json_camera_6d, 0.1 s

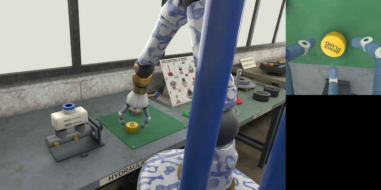R -40 107 923, -18 83 53, -2 54 -84, 72, tips 0 -44 146, 39 22 147, -38 22 146. Camera 1315, 5 -93 -37
{"arm": {"position": [-0.040, 0.107, 0.923], "rotation": [0.983, 0.163, 0.082, -0.019, 0.537, -0.844], "gripper": 0.072, "thumb": [0.000, -0.044, 0.146], "index": [0.039, 0.022, 0.147], "middle": [-0.038, 0.022, 0.146]}}

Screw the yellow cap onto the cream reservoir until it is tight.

{"arm": {"position": [-0.043, 0.122, 0.935], "rotation": [0.998, 0.062, 0.029, 0.002, 0.397, -0.918], "gripper": 0.064, "thumb": [0.000, -0.039, 0.146], "index": [0.035, 0.020, 0.147], "middle": [-0.035, 0.020, 0.146]}}
